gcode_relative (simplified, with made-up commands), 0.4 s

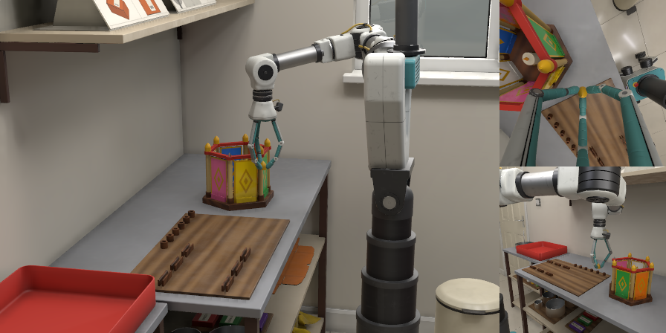R 435 -362 158, 0 0 -100, -60 80 0, 14, tips 0 -14 198, 11 7 198, -11 6 199. Base. Camera -194 1854 793, 28 -92 -27, -96 -29 -1

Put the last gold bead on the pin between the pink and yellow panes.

G91 G1 X78.9 Y-15.6 Z33.3 A0.0 B0.0 C0.0 S0.0
